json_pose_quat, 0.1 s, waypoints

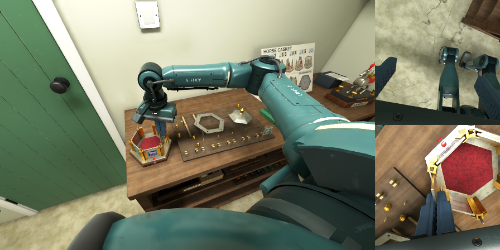R 450 -130 117, 0 -1 -100, 66 75 -1, 2. L 304 263 233, 1 0 -100, 0 -100 0, 110. Base. Head -29 43. Camera 101 -41 481, 63 -36 -69, -49 -87 0
{"right": {"position": [0.450, -0.130, 0.117], "rotation": [0.000, -0.351, -0.936, 0.006], "gripper": 0.002}, "left": {"position": [0.304, 0.263, 0.233], "rotation": [0.002, -1.000, 0.000, -0.003], "gripper": 0.110}, "base": [0.000, 0.000, 0.000], "head": [-0.514, 0.758]}

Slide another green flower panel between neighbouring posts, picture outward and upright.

{"right": {"position": [0.450, -0.130, 0.111], "rotation": [0.000, -0.348, -0.938, 0.006], "gripper": 0.000}, "left": {"position": [0.303, 0.263, 0.233], "rotation": [0.000, -1.000, 0.000, 0.000]}, "head": [-0.498, 0.760]}
